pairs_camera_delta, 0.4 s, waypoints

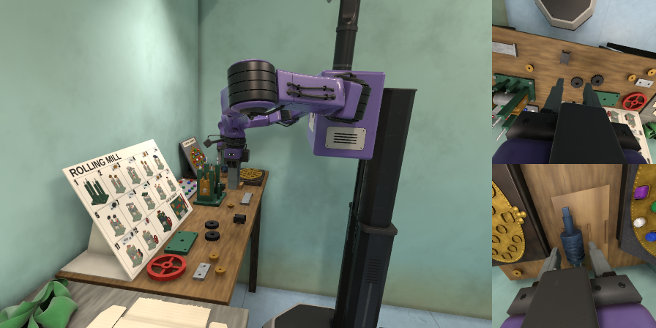R -112 -8 1564, -4 97 25, -99 -8 13, 56. L -40 63 930, -4 97 25, -16 24 -96, 40. Base. Camera 452, 4 -97 -25

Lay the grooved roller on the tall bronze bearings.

R: position x=+0 y=+22 z=+6 rotation rx=+0.0 ry=+0.0 rz=+0.1 | L: position x=+0 y=+0 z=+0 | base forward=+0 left=+0 turn_left=+0.0
